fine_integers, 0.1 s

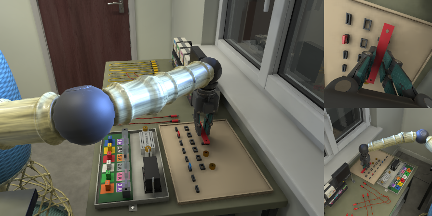R 810 208 54, 0 0 -100, 95 31 0, 19. Base. Camera 804 -604 620, -15 84 -51, 98 18 0
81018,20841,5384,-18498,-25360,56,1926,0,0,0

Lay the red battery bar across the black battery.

80150,19429,9458,-18514,-25356,67,27,8,3,0
